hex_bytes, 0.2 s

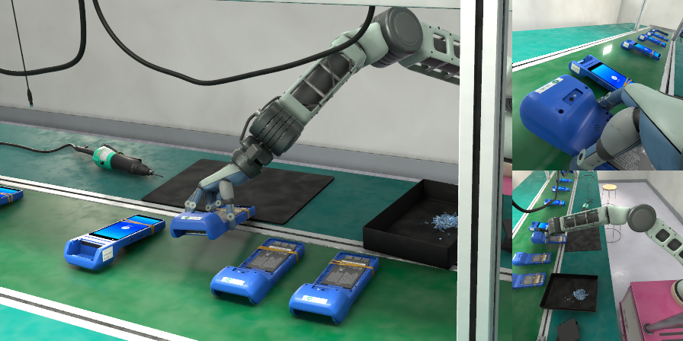R -140 697 1457, -17 85 -49, -96 -2 30, 73, tips 13 -2 106, 19 86 106, 6 83 106, -8 36 47, -18 35 43. Camera 1496, -3 38 92, 100 8 0

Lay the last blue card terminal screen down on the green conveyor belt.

9CD7C49378008008014667F1809801800800800800800800800800800800800800
